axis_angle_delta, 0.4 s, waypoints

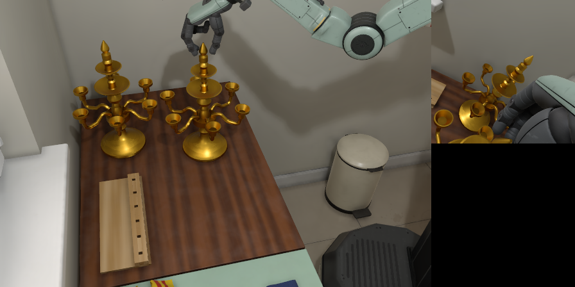R 799 -34 392, 1 -2 -100, 99 15 0, 30, tips 20 31 149, 31 81 150, 8 80 150, -13 48 80. Base. Camera 554 1018 1009, 14 -72 -68, -98 -20 0

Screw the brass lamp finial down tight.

position: 0.1 0.0 0.0; rotation: 0.01 0.02 1.00 35.2; gripper: 3.0; thumb: 0.0 0.0 0.0; index: 0.0 0.0 0.0; middle: 0.0 0.0 0.0; ring: 0.0 0.0 0.0
base: 0.0 0.0 0.0
